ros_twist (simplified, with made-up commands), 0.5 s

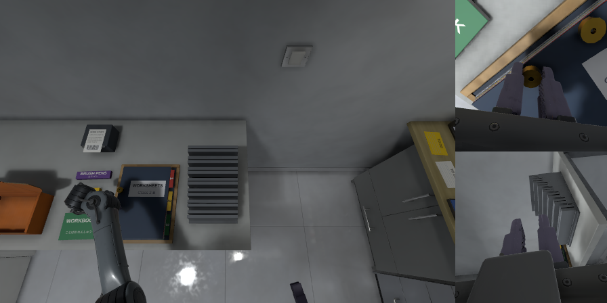R 108 -211 151, 97 25 -3, 0 -10 -99, 20. L 359 449 52, 0 0 -100, 64 -77 0, 22. Base. Head 0 66. Camera 220 0 922, 41 0 -91, 0 -100 0

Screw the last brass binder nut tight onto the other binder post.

right_twist: {linear: {x: 0.000, y: 0.000, z: 0.000}, angular: {x: 0.00, y: 0.00, z: 0.00}}
right_gripper: {position: 0.020}
left_twist: {linear: {x: 0.000, y: -0.002, z: -0.006}, angular: {x: 0.00, y: 0.00, z: 0.00}}
left_gripper: {position: 0.000}
cmd_vel: {linear: {x: 0.000, y: 0.000}, angular: {z: 0.000}}
head: {pan: 0.00, tilt: 0.00}
